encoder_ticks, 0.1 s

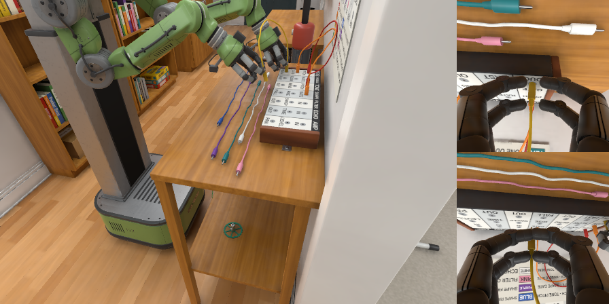R joints -24 -2 2 119 145 83 79, 556 -39 874, 75 13 -65, -17 98 0, 0, tips 18 -5 131, 18 4 131, -18 6 131, -18 -11 131. L joints -2 -16 50 72 26 -86 -63, 602 180 822, 56 -3 -83, 0 100 -4, 15, tips 18 16 131, 18 -15 130, -18 -16 130, -18 17 130. Torso joints 674. Base. Camera 689 -800 1183, -25 75 -61, 96 28 -4
1777,2022,2065,3406,3696,2992,2947,0,18,-5,131,18,4,131,-18,6,131,-18,-11,131,2030,1860,2622,2873,2341,1073,1335,15,18,16,131,18,-15,130,-18,-16,130,-18,17,130,674,0,0,2048

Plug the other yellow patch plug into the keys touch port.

1777,2022,2065,3405,3697,2992,2947,0,19,14,115,18,-26,105,-18,-21,108,-18,16,108,2031,1860,2624,2873,2342,1070,1335,16,18,15,132,18,-16,130,-18,-17,131,-18,16,130,674,0,0,2048
